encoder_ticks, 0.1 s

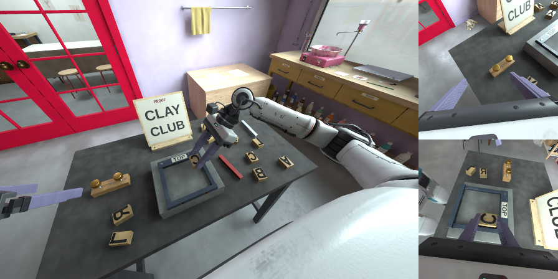R joints 50 50 -47 105 -85 78 -45, 448 -125 92, 1 61 -79, 100 -1 0, 49. L joints 25 62 -15 121 -111 78 7, 490 284 122, 50 -29 -82, -50 -86 0, 128. Torso joints 363. Base. Camera 144 -35 496, 65 -30 -70, -42 -91 0
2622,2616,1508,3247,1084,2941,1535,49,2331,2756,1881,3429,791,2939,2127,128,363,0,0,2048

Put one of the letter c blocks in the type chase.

2606,2617,1504,3243,1077,2928,1522,39,2331,2757,1881,3429,790,2939,2127,128,363,0,0,2048
